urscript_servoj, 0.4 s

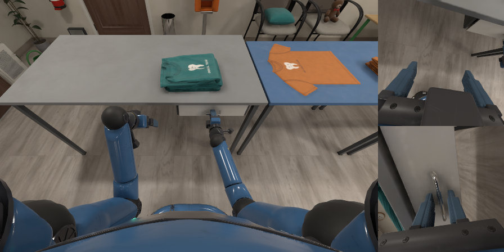R joints -11 5 82 -44 -16 -44, 672 -139 695, 97 0 -24, -24 1 -97, 28. L joints 2 7 135 9 -113 4, 495 199 840, 49 -13 -86, -3 -99 13, 92. Torso joints 496. Base. Head 0 56. Camera 101 0 1410, 56 0 -83, 0 -100 0
servoj([-0.1983, 0.0844, 1.4380, -0.7597, -0.2766, -0.7732]) # right
rq_move(180) # right
servoj([0.0397, 0.1260, 2.3533, 0.1628, -1.9679, 0.0669]) # left
rq_move(5) # left
set_torso([0.496])
set_base([0.000, 0.000, 0.0000])
set_head([0.0004, 0.9770])

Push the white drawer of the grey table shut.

servoj([-0.2091, 0.0212, 1.5205, -0.7410, -0.2988, -0.7920]) # right
rq_move(3) # left
set_base([0.000, 0.000, 0.0001])
set_head([-0.0015, 0.9782])
